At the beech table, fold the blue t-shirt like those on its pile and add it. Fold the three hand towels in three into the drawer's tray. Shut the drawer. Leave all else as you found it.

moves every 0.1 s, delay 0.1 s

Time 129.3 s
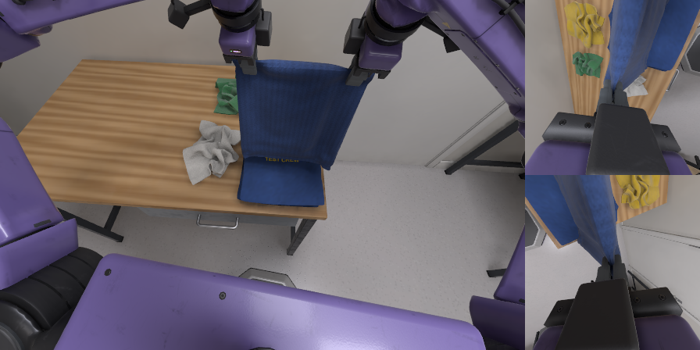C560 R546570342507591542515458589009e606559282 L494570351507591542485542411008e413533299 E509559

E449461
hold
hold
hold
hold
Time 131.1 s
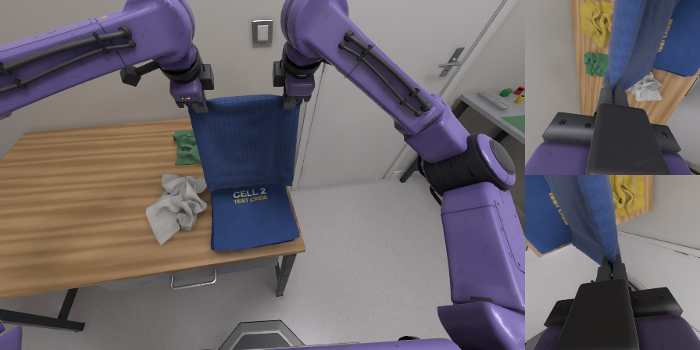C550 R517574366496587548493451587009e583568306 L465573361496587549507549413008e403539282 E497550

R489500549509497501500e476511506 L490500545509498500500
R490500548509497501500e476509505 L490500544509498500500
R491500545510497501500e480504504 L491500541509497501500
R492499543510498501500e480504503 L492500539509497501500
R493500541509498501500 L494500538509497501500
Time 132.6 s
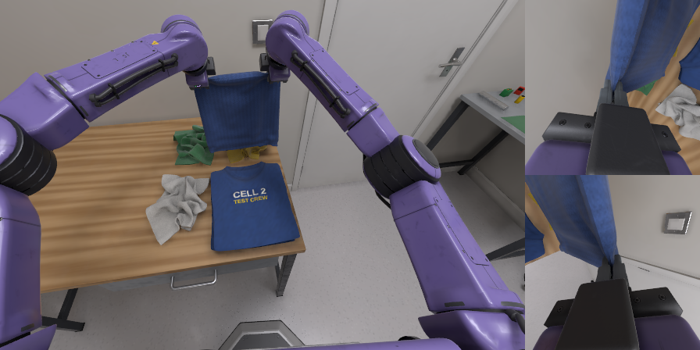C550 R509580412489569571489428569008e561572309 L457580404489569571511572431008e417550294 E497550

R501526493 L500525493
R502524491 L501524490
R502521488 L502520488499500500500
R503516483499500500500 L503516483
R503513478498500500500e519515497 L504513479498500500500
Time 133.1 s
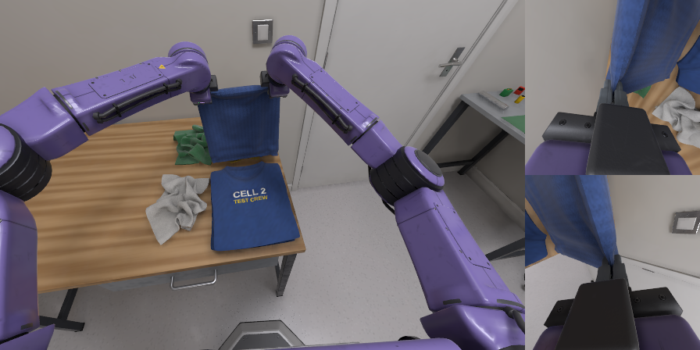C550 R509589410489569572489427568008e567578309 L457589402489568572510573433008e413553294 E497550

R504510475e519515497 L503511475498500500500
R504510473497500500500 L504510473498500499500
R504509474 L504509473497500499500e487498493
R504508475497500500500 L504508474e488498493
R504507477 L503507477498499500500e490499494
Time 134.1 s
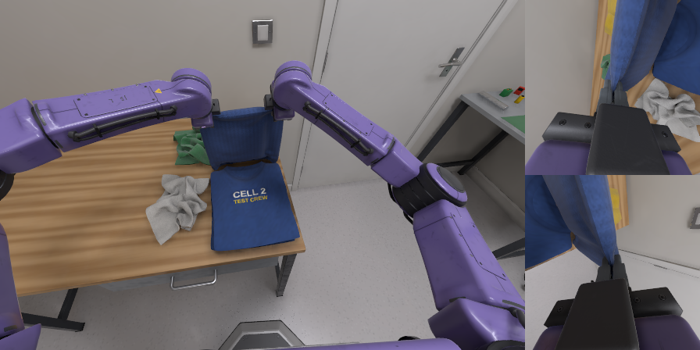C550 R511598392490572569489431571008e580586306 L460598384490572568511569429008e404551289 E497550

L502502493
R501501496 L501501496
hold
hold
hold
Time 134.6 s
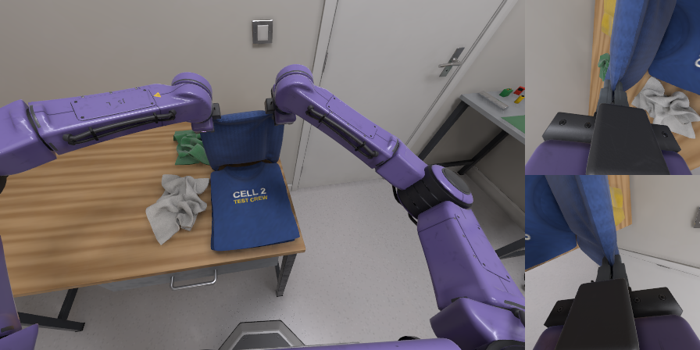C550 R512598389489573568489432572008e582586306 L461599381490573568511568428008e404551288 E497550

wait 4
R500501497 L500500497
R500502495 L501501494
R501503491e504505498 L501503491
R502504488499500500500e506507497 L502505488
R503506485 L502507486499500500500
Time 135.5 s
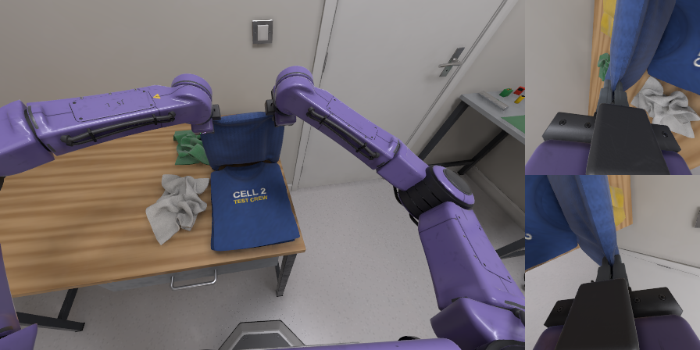C550 R512599387490573567489432572008e583587305 L461599379490573568511568428008e403550288 E497550

R503509483 L503509483
R503512480 L503511480e493502496
R503515477 L503514477499499499500e492503496
R503517475499500500500 L504517474e492503496
R504519473 L504519473e493502496
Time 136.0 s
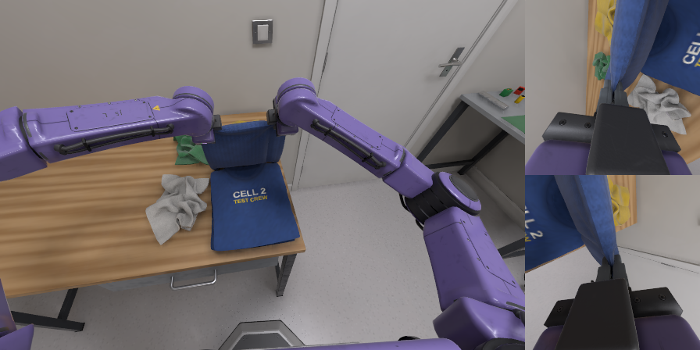C550 R513603380489573567489432573008e587590303 L462603373490574567511568427008e401550286 E497550

R505521472 L505521471499500500500e493502496
R505524470 L505524471e493504497
R505527469 L505527469
R505529468 L505530468
R505531468e517515486 L505531467
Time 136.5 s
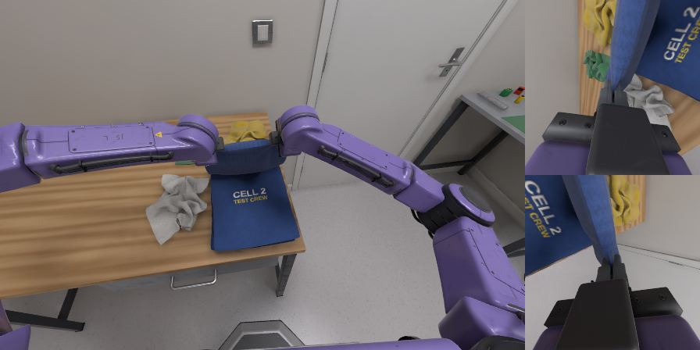C550 R515610370489574567489433573008e594594299 L463610363490574566511567427008e398552285 E497550

R505532467e515516486 L505532467
R505532468e513516486 L505531468
R505531468e515514485 L505531468
R505531469e513513485 L505531469501500500500
R505532468500500500500 L505532469
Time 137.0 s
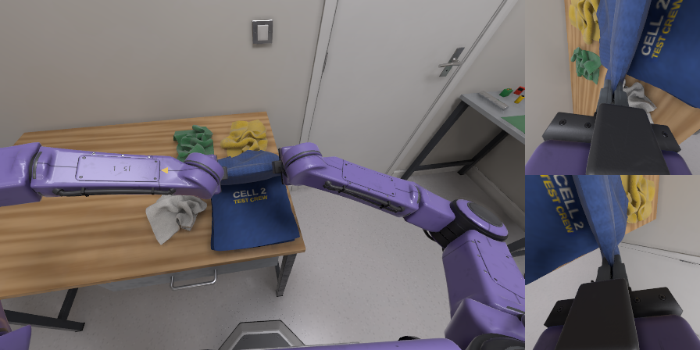C550 R517624356490574567489433573008e601600294 L466624349490574566511567427008e397554285 E497550

R505531469501500500500 L505531469e503512507
R505531469 L504531469e506515508
R504530470 L504530470501499500500
R504530471 L504530471
R504529472501500500500 L505529471502500500500
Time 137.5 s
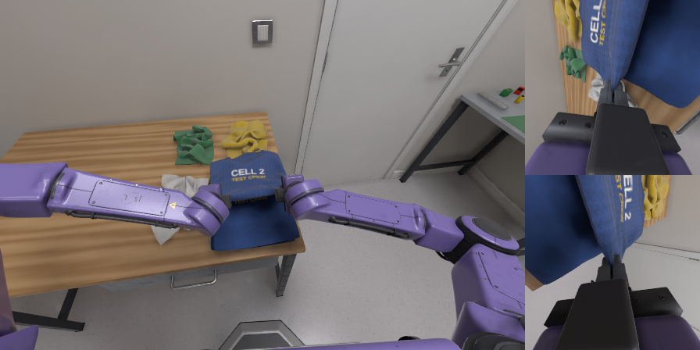C550 R519637344489573567489432572008e606605287 L467637336490574567511568427008e398559288 E497550

R505529472 L504529472
R505528473501500500500e507512485 L504527473
R504525475501500500500 L504525475501500500500
R503522479 L503522479e509518508
R502519482501500500500 L503519483
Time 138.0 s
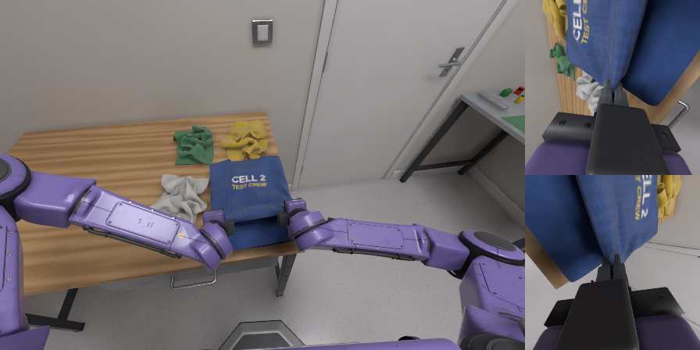C550 R520647334489572568489431572008e609609282 L469647326490572568511569428008e403565292 E497550

R502515486501500500500 L502515486501500500500
R502512489 L502512488502500500500
R502509492501500500500 L501509491
R501507493 L501507493
R501505495 L501504496
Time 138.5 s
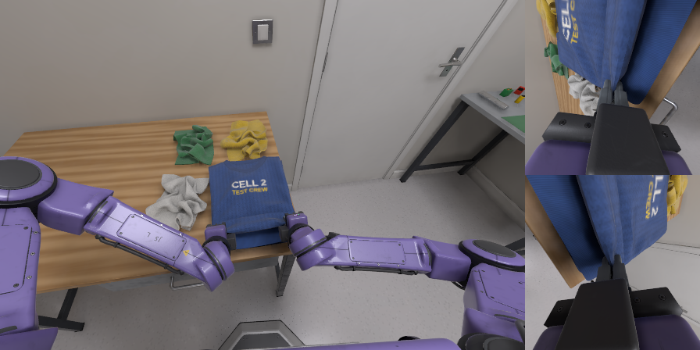C550 R521654328489571569489430571008e610611279 L470654320490571569511570429008e406570295 E497550

R500503497501500500500 L500503497
hold
hold
hold
hold
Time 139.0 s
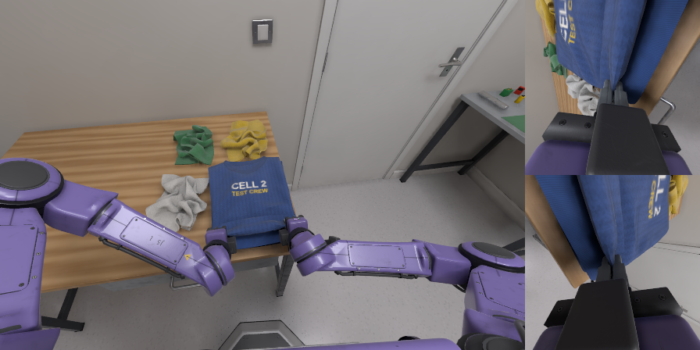C550 R521656326489571570489429570008e610612278 L470655319490571570511571430008e407571295 E497550

R501500497 L500500497
R501500494499500500500 L501501495
R501500492 L501501492
R501500492 L501501492499499500500
R501501493499500500500 L501500492
R501501493499500500505 L501500493498500500510
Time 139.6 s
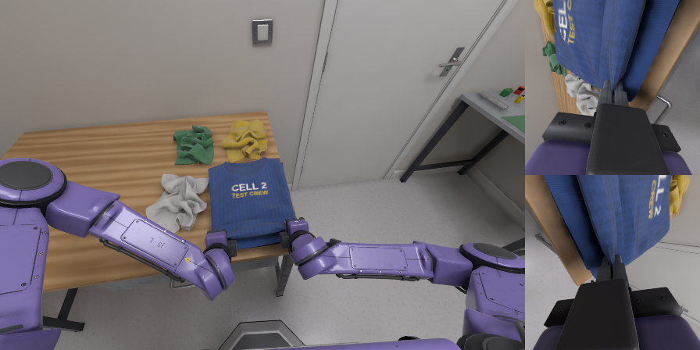C550 R522656324489571569489430570008e611612278 L470656316490571569511570430008e408571296 E497550

R501500494498500500500 L501499494498500500500
R501499494497500499506 L501499495497500500506
R501498495496500499500 L501498496497500499500
R501498496496500499510 L501498496496500499510
R500498496496500499500 L501498495496500499500
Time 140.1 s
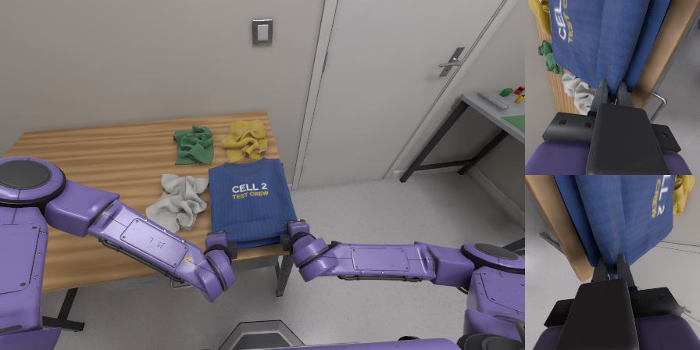C550 R522656322490573567489432572020e611612277 L471656314490573567511568428020e408571296 E497550

R501498495495500499503 L501498495495500499500
R501499494493500499500e499500500 L501499494493500499500
R501500492491500499500 L501500492491500499505
R501501490489500499500 L501501490489500499500
R502501488488500498505 L502501488488500498503e490497495
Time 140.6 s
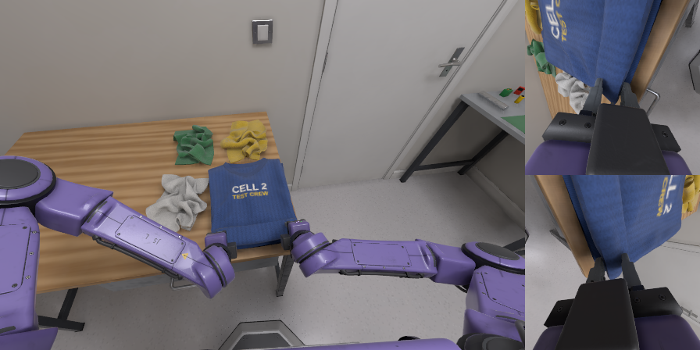C550 R522655320491579560488439579033e611611278 L471655312491579560512561421035e406569295 E497550

R502501486487500498500 L502501486488500498500e490498495
R502501485487500498500 L502501485487500498500e489500494
R502501485487500498500 L502501484487500498500e492498495
R503501484486500498500 L503501485486500497500e491498494
R503501483486500497500 L503501484486500497500e493497495
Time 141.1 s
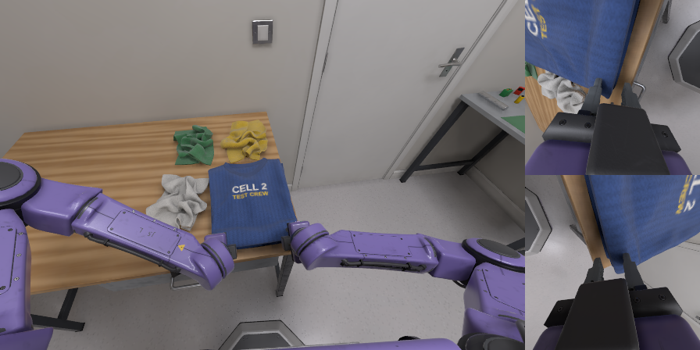C550 R523656314493589545487454588038e611610279 L472656306493589545513546412038e403568293 E497550

R503501483485500497500 L503501483486500498500e494499496
R503501482486500497500 L503500482485500498500e494499496
R503501483486500498500 L503501482486500498500e493502496
R502501486490500499500 L502500487490500498500e494501496
L501501492
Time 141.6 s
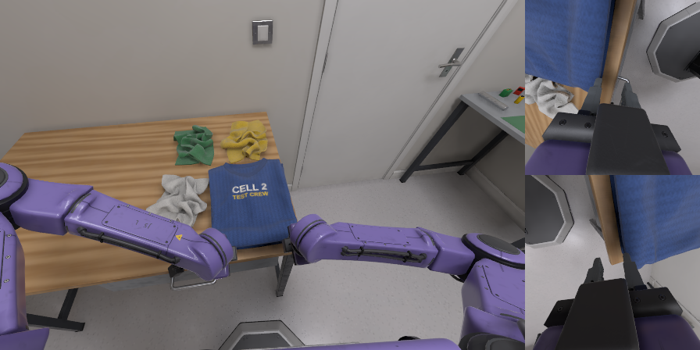C550 R524656307496596527485473595038e610609281 L473656299496596527514527405038e400568291 E497550

L500500497
L500500499499500500500
hold
hold
hold
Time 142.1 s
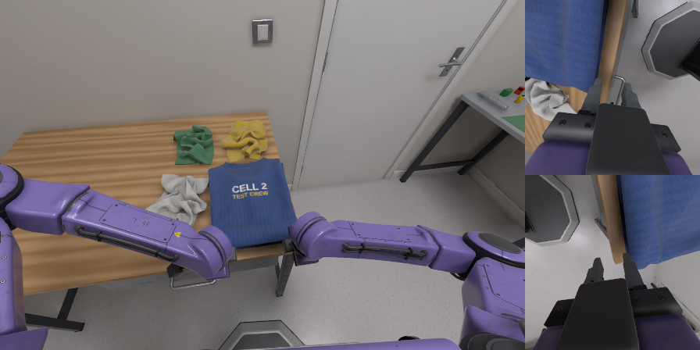C550 R525656306496597524485476596038e610608282 L473656298496597524515524404038e399567291 E497550

B497500500
B490500502
B479500504
B467500506
B456500508
B447499510
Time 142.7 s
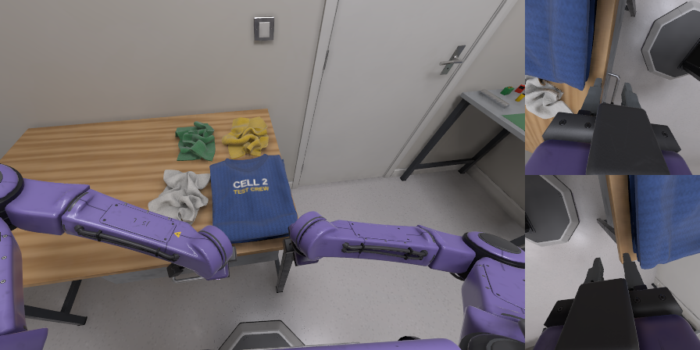C551 R525656305496597524485476596038e610608278 L473656297496597523515524404038e399567287 E497550

B439499512
B434499512
B430499511
B428499513
B428499513
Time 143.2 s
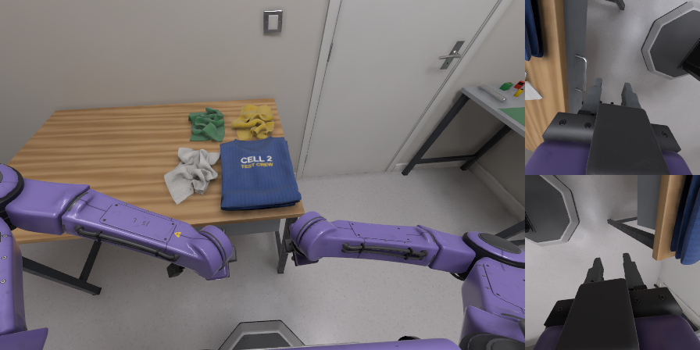C550 R525656306496597524485476596038e610608281 L473656298496597524515524404038e399567290 E497550

B430499512
B435499511
B441499510
B450500509
B459500507
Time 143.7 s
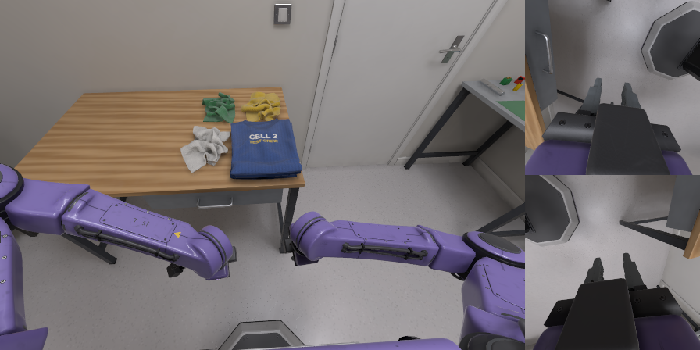C550 R525656306496597524485475596038e610608282 L473656298496597524515524404038e399568291 E497550

B470500505
B482500504
hold
hold
hold
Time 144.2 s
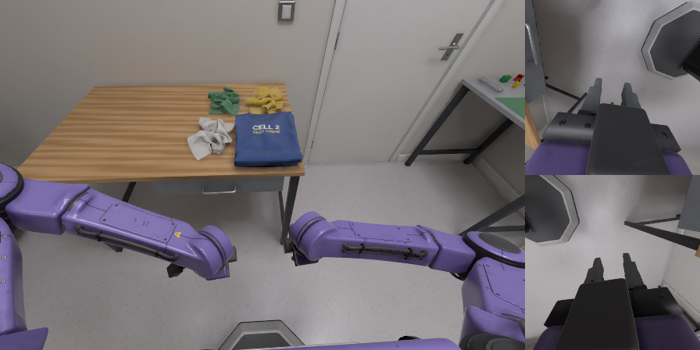C550 R525656306496597525485475596038e610608283 L473656298496597524515525404038e399568292 E497550

hold
hold
hold
hold
hold
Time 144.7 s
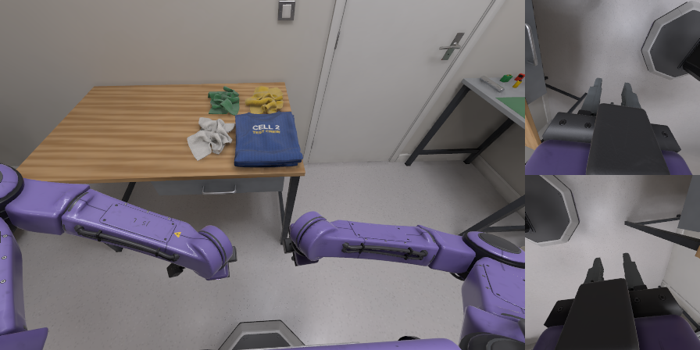C550 R525656306496597524485475596038e610608282 L473656298496597524515524404038e399567291 E497550

E503498
E519492
E538483
E548478
E539482
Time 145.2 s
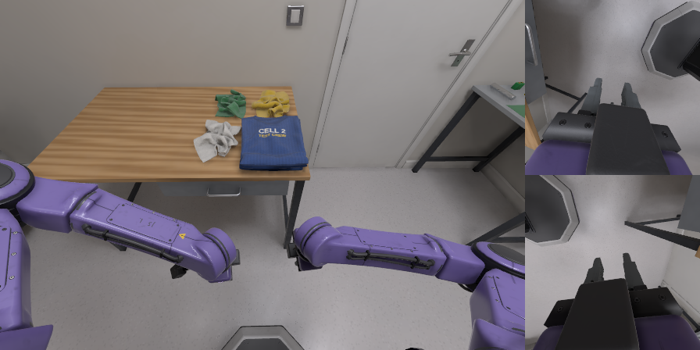C549 R527656305497597524488476596038e611609278 L475656299497597524512524404038e401568294 E499549

hold
hold
hold
hold
hold
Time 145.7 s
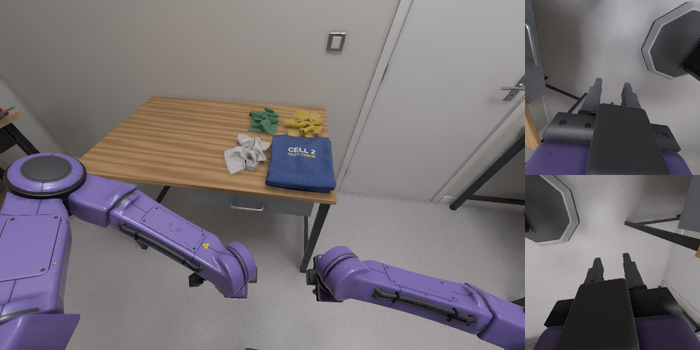C545 R539658299501597524504476597038e618610259 L487658301501597524496524403038e412569308 E508545

hold
L499500508501500500500
L498500516503501500500
L498501527504501499500
L497502535506502499500
L496503543507502499500e487507495
L495504549508502499500
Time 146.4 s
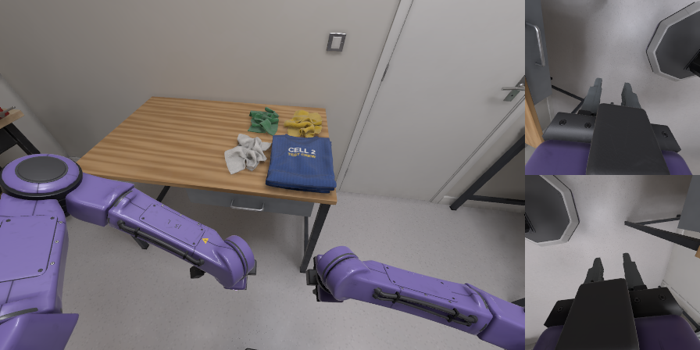C545 R539658299501597524504476597038e618610259 L486658308502596527495528404038e411569307 E508545

L495506554509502499500
L495508557510502499500
L496510557510503499500e496510499
L497511556511503498503e496513499
L497511554511503498500e498514500
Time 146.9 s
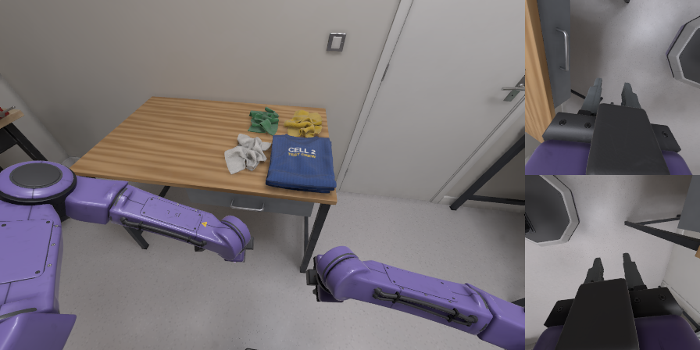C545 R539658299501597524504476597038e618610259 L484661329504592539493539408038e407572306 E508545

L497512552511503498500e500512501
L498513551509502499500e504512503
L499515549508502499500
L499517547507502499500
L499520545507502499500
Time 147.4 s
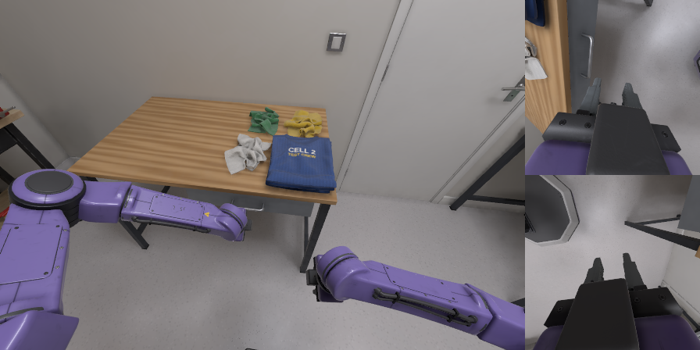C545 R539658299501597524504476597038e618610259 L484665348507587549491550414041e408578306 E508545

L499523544507501499500
L500525542507501500500
L500525539507501500500
L501525536507501500500e516522504
L501524530506501499500
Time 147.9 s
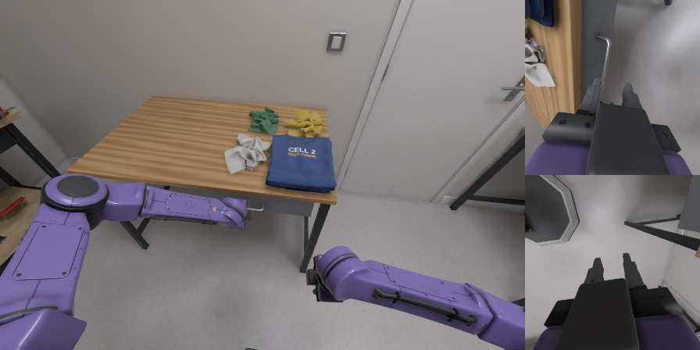C545 R539658299501597524504476597038e618610259 L483675368508581558489558419041e415583309 E508545

L501522525505501499500
L501519520504501499500
L501515515
L502510509
hold
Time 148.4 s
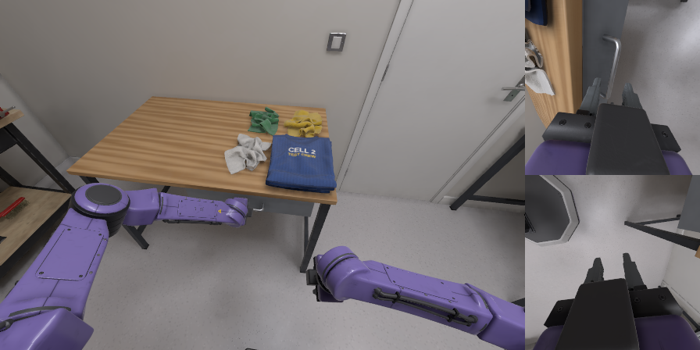C545 R539658299501597524504476597038e618610259 L483683379509577563489563424041e420591310 E508545

L501501501501500500500
hold
hold
L500500500
L500502501500500500497
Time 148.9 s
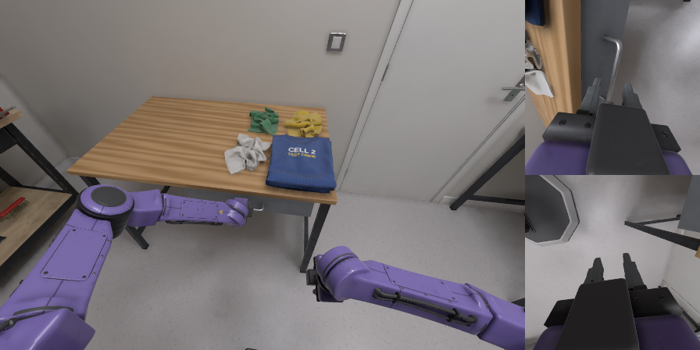C545 R539658299501597524504476597038e618610259 L483685380509577564489564424041e421592310 E508545

L501504503
L501508507500500500496
L502511510
L502514512500500500497
L502515512
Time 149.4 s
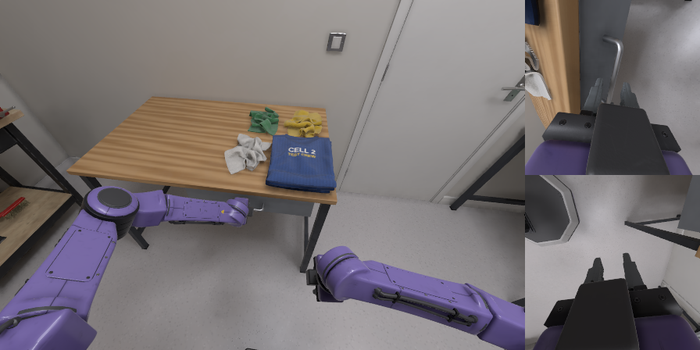C545 R539658299501597524504476597038e618610259 L484687382509577564489564424031e423593310 E508545

L502515513500500500497
L502516512
L502515511
L501512510
L501508507
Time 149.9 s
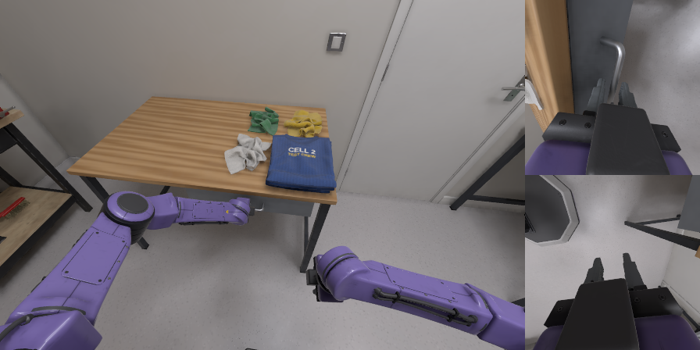C545 R539658299501597524504476597038e618610259 L485693387509577563489564424028e429597311 E508545

hold
L500502502500500500497
hold
L500500500
hold
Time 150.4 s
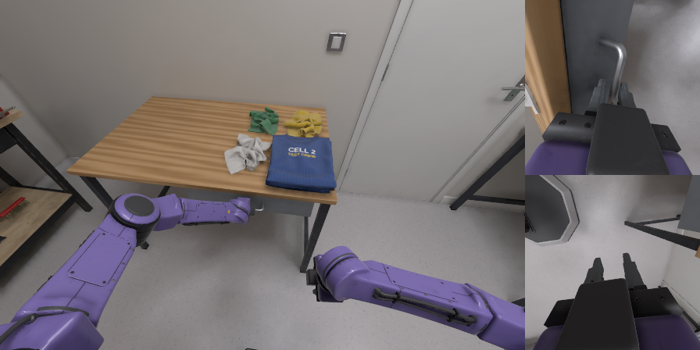C545 R539658299501597524504476597038e618610259 L485695388509577563489564424025e432599310 E508545

hold
hold
L500500500500500500492
hold
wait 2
L500500500500500500492
